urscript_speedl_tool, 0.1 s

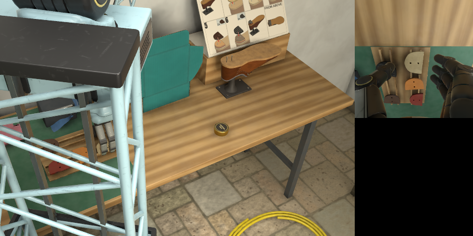R -226 1031 1041, 0 100 -1, 45 -1 -89, 96, tips 0 -62 176, 30 58 178, 0 58 178, -30 58 178. Base. Camera 1095, 1 67 74, 100 -2 0

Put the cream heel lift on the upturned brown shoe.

speedl(in_tool([-0.008, -0.003, 0.009, -0.03, 0.01, 0.01]), a=5)
rq_move(94)
set_thumb([0.000, 0.000, 0.000])
set_index([0.000, 0.000, 0.000])
set_middle([0.000, 0.000, 0.000])
set_ring([0.000, 0.000, 0.000])
set_base([0.000, 0.000, 0.00])
